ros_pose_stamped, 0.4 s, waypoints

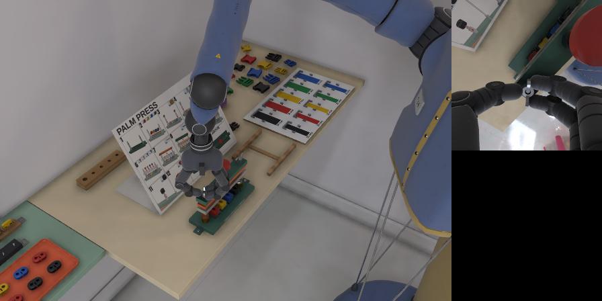R 702 1 125, 0 0 -100, -100 -7 0, 8, tips 0 -17 159, 15 13 161, -15 13 161. Camera 604 997 1156, 3 -76 -65, -100 -3 0
pose: {position: {x: 0.7018, y: 0.0005, z: 0.1251}, orientation: {x: 0.730, y: -0.683, z: -0.002, w: 0.001}}
gripper: {position: 0.0078}
thumb: {thumb_x: 0.0000, thumb_y: -0.0174, thumb_z: 0.1593}
index: {index_x: 0.0152, index_y: 0.0131, index_z: 0.1606}
middle: {middle_x: -0.0152, middle_y: 0.0129, middle_z: 0.1605}

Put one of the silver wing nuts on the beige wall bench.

pose: {position: {x: 0.7018, y: 0.0006, z: 0.1247}, orientation: {x: 0.730, y: -0.683, z: -0.002, w: 0.001}}
gripper: {position: 0.0000}
thumb: {thumb_x: 0.0000, thumb_y: -0.0142, thumb_z: 0.1568}
index: {index_x: 0.0152, index_y: 0.0106, index_z: 0.1590}
middle: {middle_x: -0.0152, middle_y: 0.0104, middle_z: 0.1590}
